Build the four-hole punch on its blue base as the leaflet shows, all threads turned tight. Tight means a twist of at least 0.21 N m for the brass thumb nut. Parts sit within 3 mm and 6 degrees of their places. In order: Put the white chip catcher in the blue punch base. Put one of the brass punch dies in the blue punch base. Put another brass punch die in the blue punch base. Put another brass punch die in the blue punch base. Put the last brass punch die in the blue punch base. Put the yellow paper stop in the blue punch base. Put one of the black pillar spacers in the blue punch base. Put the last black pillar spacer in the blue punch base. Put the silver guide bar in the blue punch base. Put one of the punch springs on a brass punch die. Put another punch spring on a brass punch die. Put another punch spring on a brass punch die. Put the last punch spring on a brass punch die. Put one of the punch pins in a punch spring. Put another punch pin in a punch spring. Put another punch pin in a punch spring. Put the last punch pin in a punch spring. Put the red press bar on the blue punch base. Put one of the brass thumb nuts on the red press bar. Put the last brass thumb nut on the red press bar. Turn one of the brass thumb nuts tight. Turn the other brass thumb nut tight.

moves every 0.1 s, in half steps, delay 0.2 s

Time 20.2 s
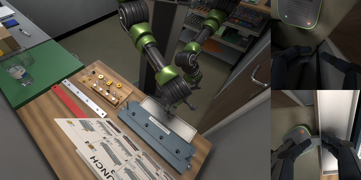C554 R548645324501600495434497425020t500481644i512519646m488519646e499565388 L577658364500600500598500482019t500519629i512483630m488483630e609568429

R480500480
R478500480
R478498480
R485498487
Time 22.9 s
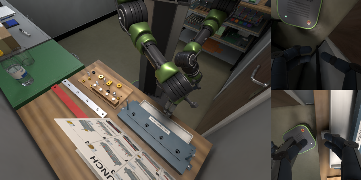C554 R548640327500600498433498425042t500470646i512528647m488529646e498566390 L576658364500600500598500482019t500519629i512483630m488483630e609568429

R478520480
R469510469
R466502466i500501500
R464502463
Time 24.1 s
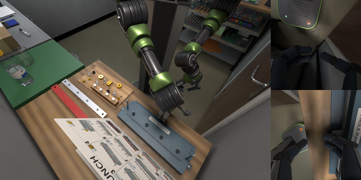C554 R541646320500600500434500425041t500470646i512526646m488529646e498562382 L576658363500600500598500482019t500519629i512483630m488483630e609568429

hold
R499498501i500509501
R507486513
R515470524499500501500i500510502
R511444531494494506500
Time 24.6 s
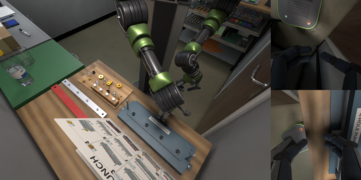C554 R541645320500600500434500425041t500470646i512527646m488529646e498562382 L577658364500600500598500482019t500519629i512483630m488483630e609568429

R497424534487488510500i500498500
R470434541471474519500i500495499
R446458550454464528500i500494499
R421480563446452530500
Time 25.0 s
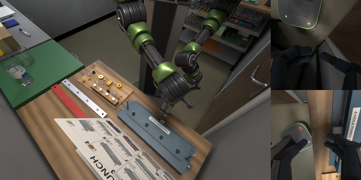C554 R542637324497600495437494423044t500470646i512534648m488529646e497566389 L576658364500600500598500482019t500519629i512483630m488483630e609568429

R407490574445444526500
R394494584453438521500
R389498592463434514500 L494498503500498500500
R387500599476434507500 L480492505500490500500
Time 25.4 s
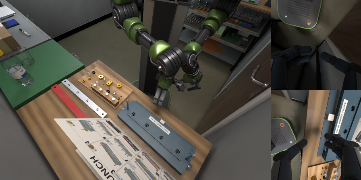C554 R530633333488593465462463415042t500470646i512529647m488529646e489575410 L577658364500600500598500482019t500519629i512483630m488483630e609568429

R390502605489434503500 L459484507501478504500
R395502608497436500500 L426476510501458513500
R400502609504438501500 L398470510501442524500
R404502611508440503500 L378468510501432533500
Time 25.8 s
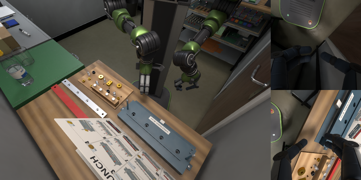C554 R514633346499587451492451413042t500470646i512529647m488529646e475578436 L574657364499600500599501487019t500519629i512483630m488483630e609568427

R407500613511442506500 L370468510498428538500
R410498616513442507500 L366470508497428537500
R412494616517442509500 L364472507495428535500
R415490616521444513500 L363472505495428530500
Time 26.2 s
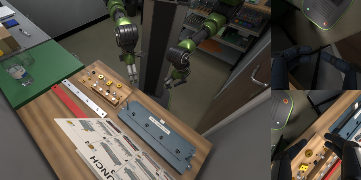C554 R496633366516589457526454415042t500470646i512529647m488529646e470574457 L553652366482598495595519526019t500519629i512483630m488483630e609571420

R417486615524444519500 L361474504497428523500
R418484616528442523500 L359474501498428516500
R417482615531442529500 L357476500503428509500
R418478614531440534500 L356474498510428502500
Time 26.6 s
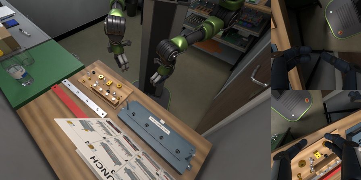C554 R484632383521593471551464422042t500470646i512529647m488529646e474569472 L533648366472594483576533556019t500519629i512483630m488483630e606573411

R417474612528440537500 L356474498520428497500
R415472611522438534500 L356474498528428495500
R415474608515438527500 L359476498534428492500
R427480591508446517500 L364476498538428493500
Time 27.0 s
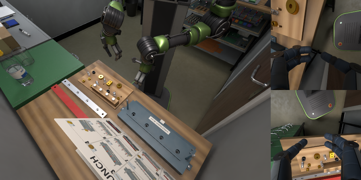C554 R470629402511599492579486440042t500470646i512529647m488529646e477563482 L510644365478595476547532582019t500519629i512483630m488483630e592577400

R444488571504456510500 L368478500538426496500
R466494545500472506500 L368478503534424500500
L366480505527422502500
R494500508500494503500 L364482510520420500500
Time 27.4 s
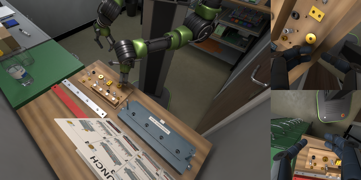C554 R456626419501600500595499469042t500470646i512529647m488529646e491552494 L485640366490599490505510599019t500519629i512483630m488483630e570577390

L361484515513416499500
L361488521506414497500
L363490525504414496500
L370498530503416494500
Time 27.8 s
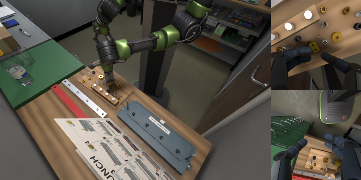C554 R455625421500600500596500473042t500470646i512529647m488529646e501549495 L463638367494600497460500592019t500519629i512483630m488483630e554573384

L378506533506418494500
L405520529504434496500
L435532522503452497500
L464530512501474499500
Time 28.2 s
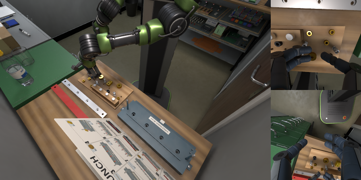C554 R455626421500600500596500473042t500470646i512529647m488529646e501549495 L441638372500600499423501564019t500519629i512483630m488483630e539566383

hold
hold
hold
hold
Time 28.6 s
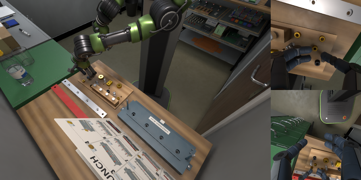C554 R455626421500600500596500473042t500470646i512529647m488529646e500549495 L435642374501600500414501551019t500519629i512483630m488483630e530561384

R503498500
hold
L503502500
L501514501
L503530503
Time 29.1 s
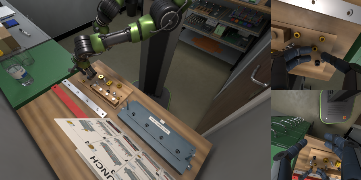C554 R455626421500600500596500473042t500470646i512529647m488529646e500549495 L435642374501600500414501551019t500519629i512483630m488483630e530561384

L503538503
L501538501500498503500
L501526501
hold
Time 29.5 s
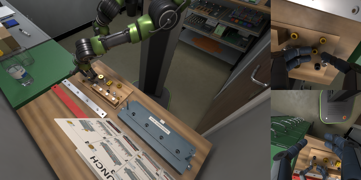C554 R455625421500600500596500473042t500470646i512529647m488529646e500549495 L435647374501600500414501551019t500519629i512483630m488483630e528560383

L503504500500500500500
hold
Lt500500501
hold
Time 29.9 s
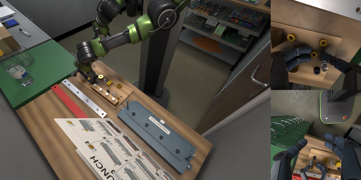C554 R455625421500600500596500473042t500470646i512529647m488529646e500549495 L435649374500600500414500550019t500519629i512483630m488483630e527559383

Lt500496501i500505500m500505500
hold
Lt500495500i500505500m500505500
Lt500495500i500505500m500505500
Lt500495500i500505500m500505500
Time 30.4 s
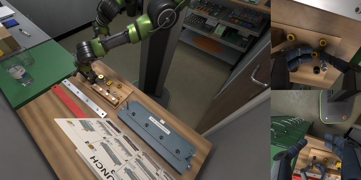C554 R455625421500600500596500473042t500470646i512529647m488529646e500549495 L434649374500600500414500550013t500517630i512486631m488486631e527559383

Lt500495500i500505500m500505500
Lt500499500i500500499m500500499
Lt500500499i500500499m500499499
L504500499
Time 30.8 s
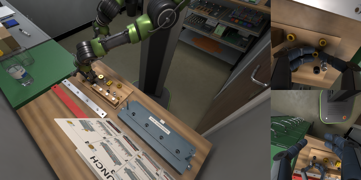C554 R455625421500600500596500473042t500470646i512529647m488529646e500549495 L434649374500600500414500550006t500514630i512489631m488490631e527559383

L504488499500502500500
L506472486500510500500
L505452465499524501500
L509442441499542501500
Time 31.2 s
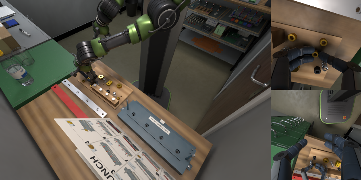C554 R455626421500600500596500473042t500470646i512529647m488529646e500549495 L435648374500600500414500551008t500514629i512489631m488489630e527559383

L515440421500556503500
L521446410499564501500
L527452407497568500500m500500501
L531458408496570499500
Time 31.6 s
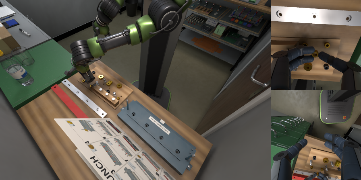C554 R455625421500600500596500473042t500470646i512529647m488529646e500549495 L436640365499600499428500570008t500514629i512489631m488489630e528559379

L535462413493570496500
L539466414487570496500
L541470418483568494500
L543474421477566494500
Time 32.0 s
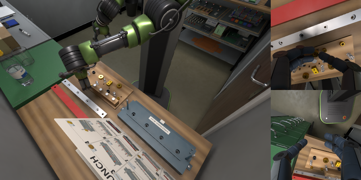C554 R455625421500600500596500473042t500470646i512529647m488529646e500549495 L441633349499600496460503592008t500514629i512489631m488489631e525554370

L545478426473564495500
L548482428470562498500
L549484433467562501500m500501499
L552486433467562504500
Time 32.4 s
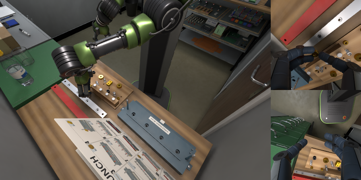C554 R455626421500600500596500473042t500470646i512529647m488529646e500549495 L447629336498599484497516599008t500514629i512489631m488489631e524552366

L555486433467562507500
L557488433470562510500
L560490433472564511500
L562492431476564512500
